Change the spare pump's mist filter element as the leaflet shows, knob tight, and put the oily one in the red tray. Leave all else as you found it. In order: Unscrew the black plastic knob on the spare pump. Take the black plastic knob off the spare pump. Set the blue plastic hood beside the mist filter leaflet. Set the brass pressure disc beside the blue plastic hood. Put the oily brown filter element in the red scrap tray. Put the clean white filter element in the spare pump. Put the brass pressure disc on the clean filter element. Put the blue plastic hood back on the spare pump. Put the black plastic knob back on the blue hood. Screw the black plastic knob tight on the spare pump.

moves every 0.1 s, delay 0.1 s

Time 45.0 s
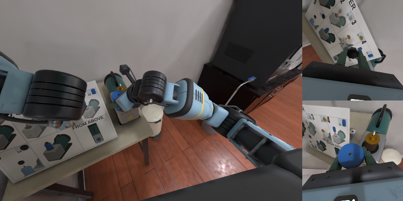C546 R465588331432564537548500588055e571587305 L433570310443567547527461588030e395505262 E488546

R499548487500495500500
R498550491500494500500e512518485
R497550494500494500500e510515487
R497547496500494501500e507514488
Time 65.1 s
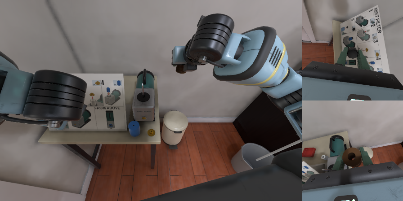C546 R532558359499565576600500502043e603553308 L433570310443567547527461588030e396505262 E488546

B504462554
B504462555
B504461556
B504460557
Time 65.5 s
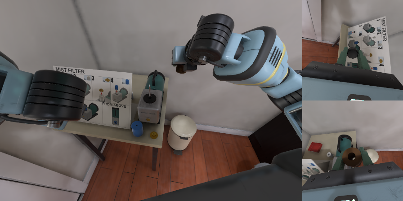C546 R532558359499565576600500502043e603553308 L433570310443567547527461588030e395505262 E488546

B504460557
B504460557
B504460557
B504460558
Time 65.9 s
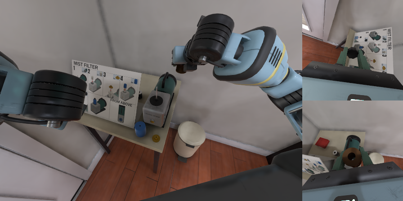C546 R532558359499565576600500502043e603553305 L433570310443567547527461588030e395505264 E488546

B504460558
B504460558
B505460557
B505460557
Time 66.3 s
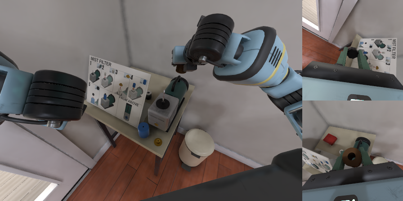C546 R532558359499565576600500502043e603553305 L433570310443567547527461588030e395505264 E488546

B504461556
B504462555
B504463554
B503463553
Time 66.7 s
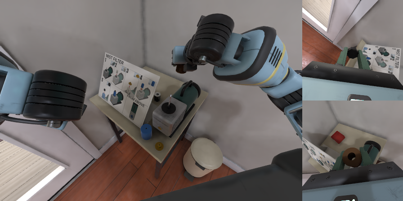C546 R532558359499565576600500502043e603553305 L433570310443567547527461588030e395505264 E488546

B503464552
B504465550
B504466549
B503467547
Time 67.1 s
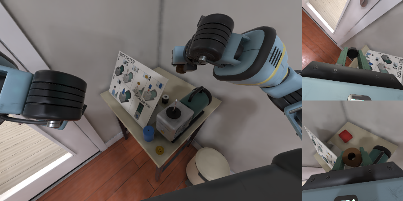C546 R532558359499565576600500502043e602553306 L433570310443567547527461588030e395505263 E488546

B503468546
B503470544
B502471541
B502473539
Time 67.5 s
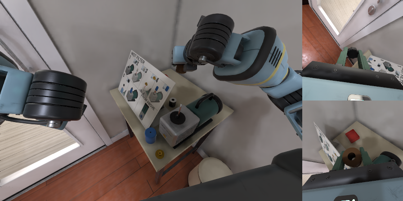C546 R532558359499565576600500502043e602553308 L433570310443567547527461588030e395505262 E488546

B502474537
B502476535
B502477533
B502479531
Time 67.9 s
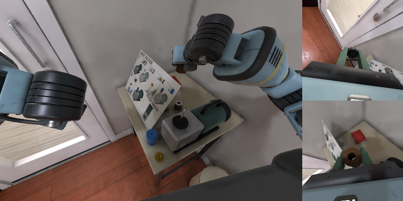C546 R532558359499565576600500502043e602553308 L433570310443567547527461588030e395505262 E488546

B502481528
B501483525
B501484522
B501486519
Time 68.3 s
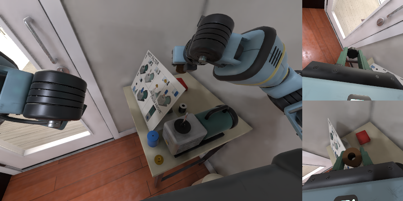C546 R532558359499565576600500502043e603553306 L433570310443567547527461588030e395505262 E488546

B501488517
B501490514
B500492511
B500494508
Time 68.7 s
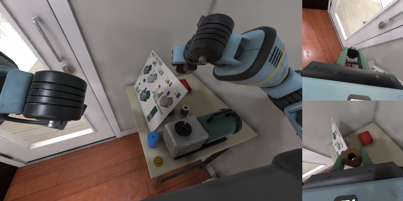C546 R532558359498565576600500502043e602553307 L433570310443567547527461588030e395505261 E488546

B500497505
hold
hold
hold
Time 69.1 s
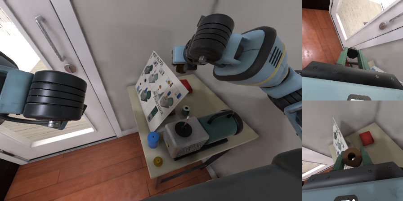C546 R532558359498565576600500502043e603553308 L433570310443567547527461588030e396505262 E488546

hold
R504504508
R508509517501500500500
R513512527503501500500
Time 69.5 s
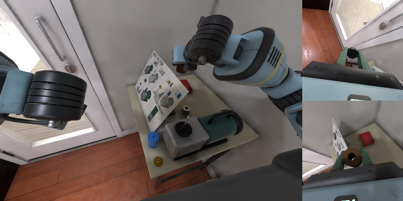C546 R533559362499565576600500502043e603554307 L433570310443567547527461588030e396505262 E488546

R516513535505501500500
R518513541508501500500
R519513544511501500500
R520512546513500501500
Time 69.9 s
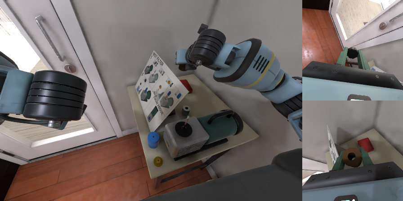C546 R542566380500556583600500500043e608559304 L433570310443567547527461588030e395505262 E488546

R519512546514500501500
R518516544513501500500e502511496
R518521541511501500500
R516528537507501500500e497508500
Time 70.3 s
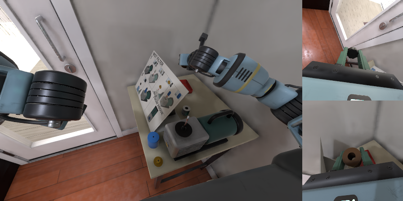C546 R549572397501542591600500499043e609563302 L433570310443567547527461588030e395505262 E488546

R515534533503501500500e496496504
R514538528499501500500e494494505
R513542524495501500500e489502505
R511546520492501501500e485509506
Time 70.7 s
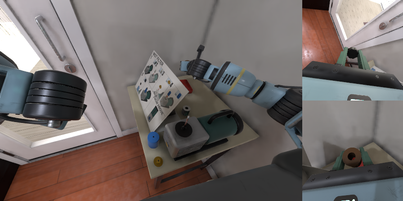C546 R556589412503541591600500497043e605564304 L433570310443567547527461588030e395505262 E488546

R510548518490501501500e483509506
R510550516488501500500
R509549513488501500500
R507545510489501501500
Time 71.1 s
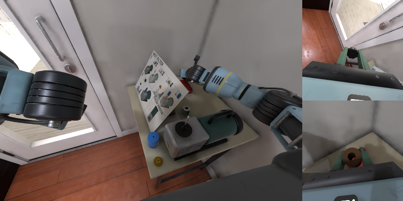C546 R561608419504554584600500496043e599567307 L433570310443567547527461588030e396505262 E488546

R506539508490501501500
R504529505492500500500
R502520502495500500500
R501510501
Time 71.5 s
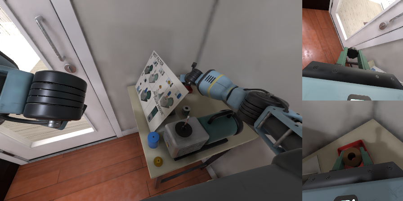C546 R563624422504565576600500495043e587571309 L433570310443567547527461588030e396505262 E488546

hold
hold
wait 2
Re501496501
Re501491503
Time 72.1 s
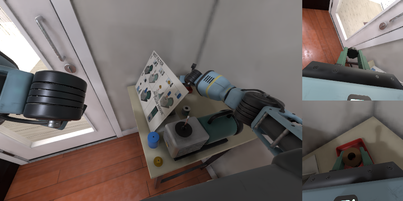C546 R563625422504565576600500495043e587571310 L433570310443567547527461588030e396506262 E488546

R500500500e500488504
Re500488503
Re499488503
R500500499e499488504
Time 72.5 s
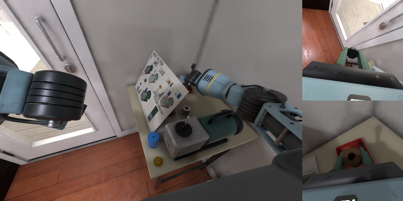C546 R563625422504565576600500495043e587567311 L433570310443567547527461588030e396505262 E488546

R500500499499500500500e498488503
R500501499e497489503
Re496489503
Re496488503
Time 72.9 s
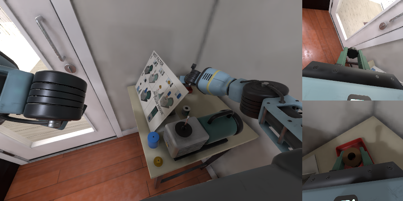C546 R563625422504565576600500494043e586562312 L433570310443567547527461588030e396505262 E488546

R500501500e495489503
Re494490503
hold
Re496494502
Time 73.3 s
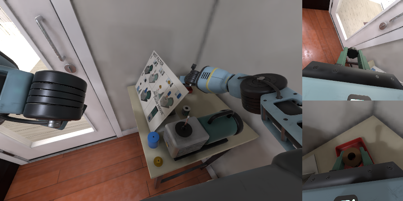C546 R563625422504565576600500495043e583557314 L433570310443567547527461588030e396505262 E488546

hold
hold
hold
hold
R501502501
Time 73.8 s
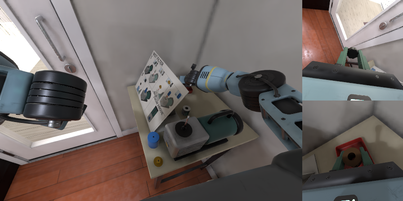C546 R563625422504565576600501495043e582556314 L433570310443567547527461588030e396505262 E488546

R501504502
R500505503
R500505503
R499505502
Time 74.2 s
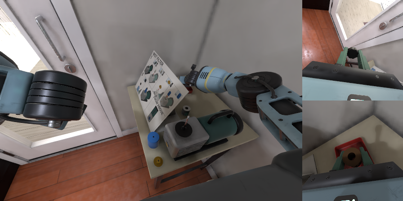C546 R563626423504565576600501495043e581557314 L433570310443567547527461588030e396505262 E488546

R499505501
R500505501
R500506500
R500506500
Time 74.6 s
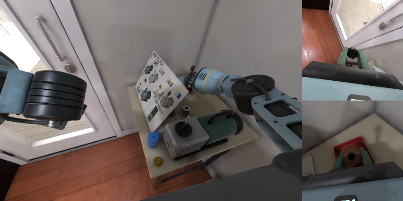C546 R563629423504565576600501495043e579560314 L433570310443567547527461588030e396505262 E488546

R500505500
R500505500
R500506500
R500506500
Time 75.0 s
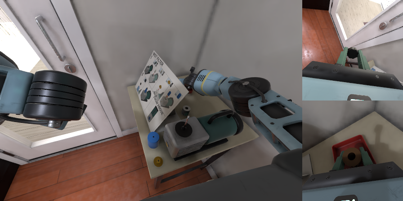C546 R563631423504565576600500495043e578562314 L433570310443567547527461588030e396505262 E488546

R500505500
R500505500
R500500500
hold
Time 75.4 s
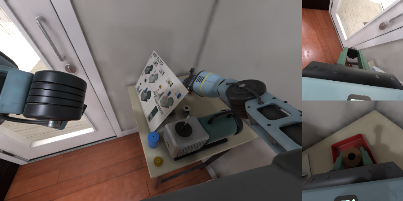C546 R563632424504565576600501495043e576564314 L433570310443567547527461588030e396505262 E488546

hold
hold
hold
hold
R500500500500500500517
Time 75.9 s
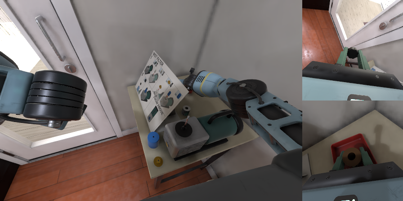C546 R563632423504565576600500495043e577563314 L433570310443567547527461588030e396505262 E488546

hold
hold
hold
R500499499
R500491498
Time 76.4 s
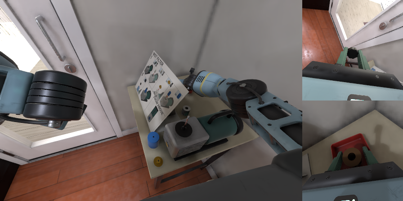C546 R563632423504565576600500495060e577563314 L433570310443567547527461588030e396505262 E488546

R500480496e520484500
R500473493500497500500
R499471490499492500500
R498473486498487500500
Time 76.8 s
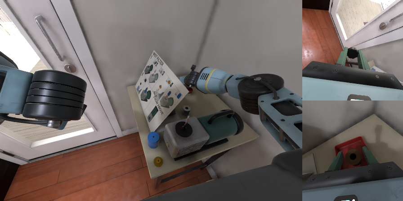C546 R563623421501565576600500498060e588554313 L433569310443567547527461588030e395505261 E488546

R499478480497484500500
R500482474497482500500
R501484469496481499500
R501488465496481499500
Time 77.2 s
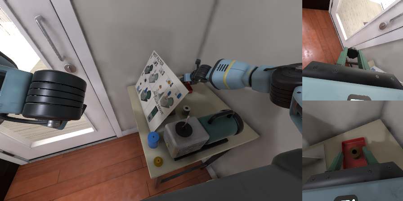C546 R563614411484568571598500522060e603544308 L433569310443567547527461588030e395505261 E488546

R501491464497481499500
R502495463497481499500
R502496463497481499500
R501499463497481499500
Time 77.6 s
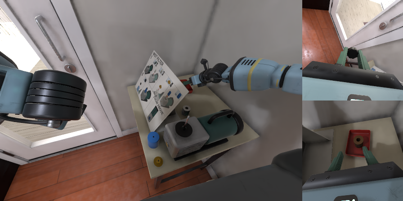C546 R563610398469571563590500545060e614542301 L433569310443567547527461588030e395505261 E488546

R500500465497481499500
R500503466497481498500
R500504468498481498500
R499505471498481499500
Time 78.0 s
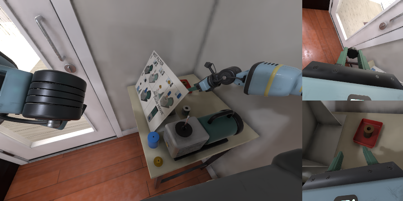C546 R564610382455574549574500568060e625544293 L433569310443567547527461588030e395505261 E488546

R499506473498481499500e508504491
R499506476498481498500
R498506479499481498500
R498508480499481499500
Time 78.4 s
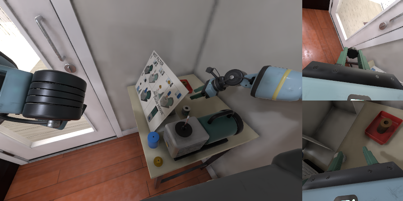C546 R563612371445577533552500586060e628546288 L433569310443567547527461588030e395505262 E488546

R498508482499481499500
R498507485499482498500
R497507487499482498500
R497507489500483498500
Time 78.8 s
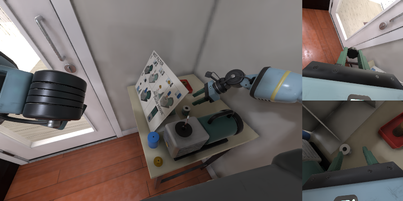C546 R562616362440579514523500597060e627550289 L433569310443567547527461588030e395505262 E488546

R497507491500484498500
R498506493500486498500
R498504495500488499500
R499504496500489499500
